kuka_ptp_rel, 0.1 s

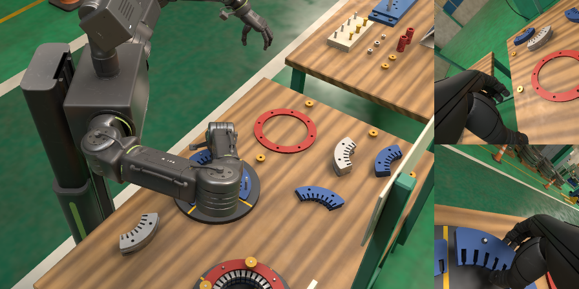R joints 99 32 -115 128 88 -33 -7, 318 19 71, 0 0 -100, -18 98 0, 39, tips 12 13 104, 18 65 105, 4 65 105, -10 63 102, -23 61 92. L joints 138 88 -121 118 91 -68 14, 453 359 238, 1 0 -100, -95 30 -1, 58, tips 12 -4 105, 18 -75 105, 3 -75 105, -11 -75 102, -23 -76 91. Torso joints 713. Base. Camera 367 -995 1172, -2 69 -72, 100 2 -1

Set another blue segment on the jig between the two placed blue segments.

R: PTP_REL {A1 -0.32, A2 -0.01, A3 -0.25, A4 -0.04, A5 -0.61, A6 0.18, A7 0.18}
R: GRIP(24.4)
L: PTP_REL {A1 0.02, A2 0.04, A3 0.02, A4 0.05, A5 -0.01, A6 -0.04, A7 0.01}
